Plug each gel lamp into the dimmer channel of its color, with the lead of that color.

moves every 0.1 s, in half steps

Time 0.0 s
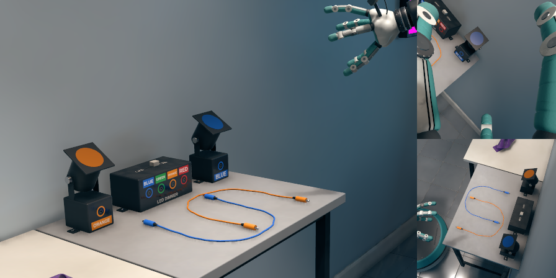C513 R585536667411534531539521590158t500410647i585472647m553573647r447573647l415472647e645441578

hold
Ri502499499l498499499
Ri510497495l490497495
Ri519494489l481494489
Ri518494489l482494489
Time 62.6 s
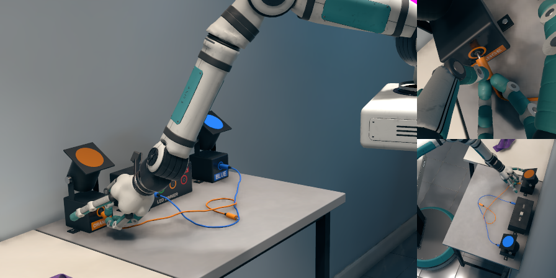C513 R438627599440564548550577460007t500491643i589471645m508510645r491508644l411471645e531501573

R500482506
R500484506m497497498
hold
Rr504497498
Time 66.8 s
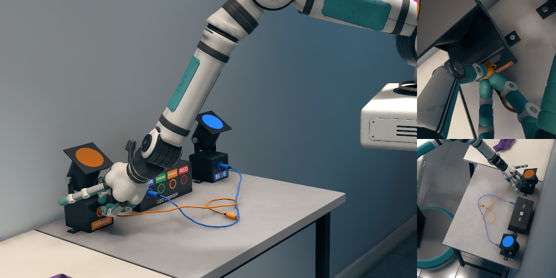C513 R434621603440564548550577460006t500489645i611464631m507508645r493508645l389464631e532498576

R503492503t500502498i499501501m498500499r502499498l503501502
R504488502t500492502i502499498m503506501r497506501l497499497
R512488495t500488503i503499497m505510502r495509502l494498495
R519488489t500490503l495498496
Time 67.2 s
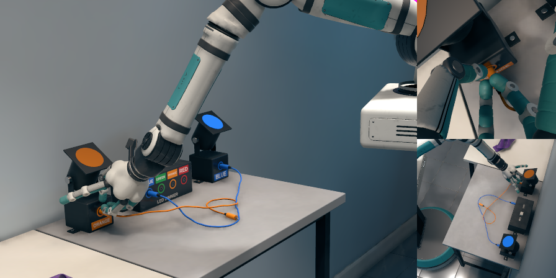C513 R435620603440564548550577460011t500486645i608465633m509510645r492511645l390464631e532496575

R524488485t500494502i502499498
R527484482i504499496m501502501
R530470479500502500500
R537460481498508501500i504499496r500501500
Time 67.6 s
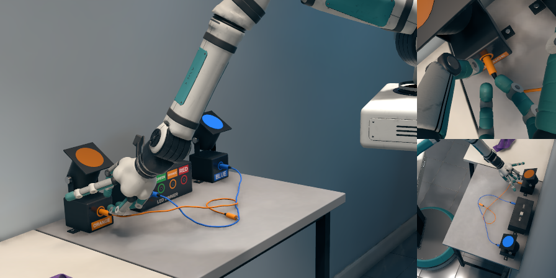C513 R440616598440564548550577460023t500480647i609465633m512516646r489515647l387463629e535491573

R550458491495522504500
R562466501494536505500
R564476513494546508500
R562486520494550508500
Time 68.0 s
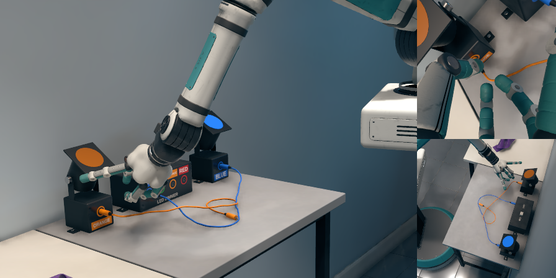C513 R452609598450564559535577447023t500480647i609465633m511516647r489516647l387463629e539483569

R562492523492552507500
R559494522492554507500
R558496521495554507500
R558498521495554507500
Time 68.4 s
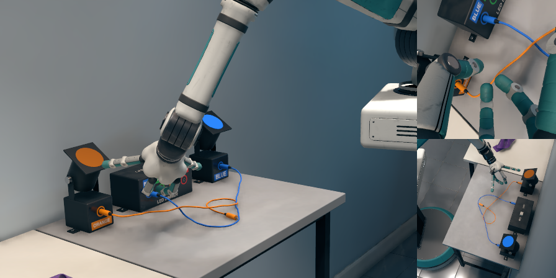C513 R466608603472565571507575434023t500480647i609465633m511516647r489516647l387463629e540483568

R555500521494554505500
R554502522494554502500
R552502521494554502500
R552504521494554502500
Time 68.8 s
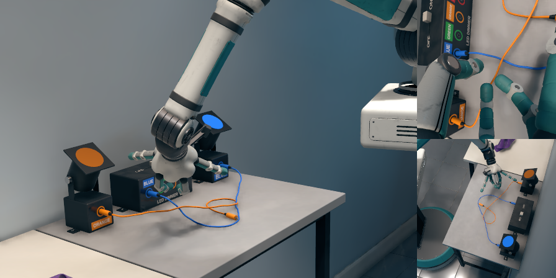C513 R478609608499568574478572434023t500480647i609465633m511516647r489516647l387463629e539484569

R550506520494554502500
R547506520494554500500
R547508520493554498500
R547510520493552498500
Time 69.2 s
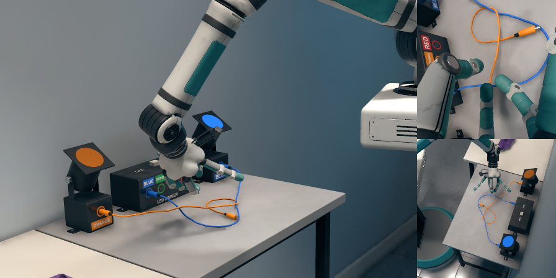C513 R489611611527571565453569445023t500480647i609465633m511516647r489516647l387463629e536487575

R545510521493552498500
R544510520492552497500
R544514520490552495500
R544514520490552495500
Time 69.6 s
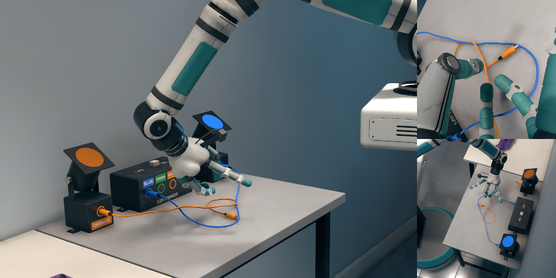C513 R499614615551573545436567463023t500480647i609465633m511516647r489516647l387463629e534491583

R544516520490552495500
R543520518489548494500
R539526517492542494500
R533530514493532495500
